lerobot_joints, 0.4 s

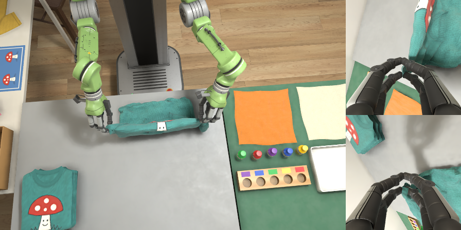R joints -5 -15 39 87 149 94 -3, 568 -166 155, 53 0 -85, -80 34 -49, 0, tips 18 -4 147, 18 5 148, -18 8 148, -18 -8 148. L joints 17 -1 25 87 60 -110 33, 569 234 155, 43 -31 -85, -90 -23 -37, 0, tips 18 1 147, 18 -8 148, -18 -8 148, -18 8 148. Torso joints 803. Base. Camera 885 71 1179, -32 3 -95, 10 99 0
{"right_j1.pos": -5.0, "right_j2.pos": -15.2, "right_j3.pos": 38.8, "right_j4.pos": 86.6, "right_j5.pos": 149.2, "right_j6.pos": 93.8, "right_j7.pos": -3.2, "right_grip.pos": 0, "right_thumb_x.pos": 18.4, "right_thumb_y.pos": -3.7, "right_thumb_z.pos": 146.6, "right_index_x.pos": 18.4, "right_index_y.pos": 5.2, "right_index_z.pos": 147.8, "right_middle_x.pos": -18.4, "right_middle_y.pos": 7.9, "right_middle_z.pos": 148.4, "right_ring_x.pos": -18.4, "right_ring_y.pos": -7.7, "right_ring_z.pos": 147.6, "left_j1.pos": 16.8, "left_j2.pos": -0.9, "left_j3.pos": 24.7, "left_j4.pos": 87.3, "left_j5.pos": 60.5, "left_j6.pos": -109.6, "left_j7.pos": 33.0, "left_grip.pos": 0, "left_thumb_x.pos": 18.4, "left_thumb_y.pos": 1.1, "left_thumb_z.pos": 146.5, "left_index_x.pos": 18.4, "left_index_y.pos": -7.7, "left_index_z.pos": 147.9, "left_middle_x.pos": -18.4, "left_middle_y.pos": -8.0, "left_middle_z.pos": 148.1, "left_ring_x.pos": -18.4, "left_ring_y.pos": 7.7, "left_ring_z.pos": 147.9, "t1.pos": 803.3, "forward.pos": 0.0, "left.pos": 0.0, "turn_left.pos": 0.0}

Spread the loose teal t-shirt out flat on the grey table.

{"right_j1.pos": -5.1, "right_j2.pos": -6.0, "right_j3.pos": 32.9, "right_j4.pos": 76.7, "right_j5.pos": 151.3, "right_j6.pos": 86.0, "right_j7.pos": 0.6, "right_grip.pos": 0, "right_thumb_x.pos": 18.4, "right_thumb_y.pos": 27.1, "right_thumb_z.pos": 124.9, "right_index_x.pos": 18.4, "right_index_y.pos": -40.5, "right_index_z.pos": 111.0, "right_middle_x.pos": -18.4, "right_middle_y.pos": -39.2, "right_middle_z.pos": 111.1, "right_ring_x.pos": -18.4, "right_ring_y.pos": 38.2, "right_ring_z.pos": 111.2, "left_j1.pos": 14.9, "left_j2.pos": 7.7, "left_j3.pos": 18.8, "left_j4.pos": 77.0, "left_j5.pos": 54.5, "left_j6.pos": -99.8, "left_j7.pos": 26.7, "left_grip.pos": 0, "left_thumb_x.pos": 18.4, "left_thumb_y.pos": -30.4, "left_thumb_z.pos": 123.3, "left_index_x.pos": 18.4, "left_index_y.pos": 37.5, "left_index_z.pos": 112.0, "left_middle_x.pos": -18.4, "left_middle_y.pos": 37.8, "left_middle_z.pos": 111.5, "left_ring_x.pos": -18.4, "left_ring_y.pos": -38.2, "left_ring_z.pos": 111.3, "t1.pos": 803.3, "forward.pos": 0.0, "left.pos": 0.0, "turn_left.pos": 0.0}
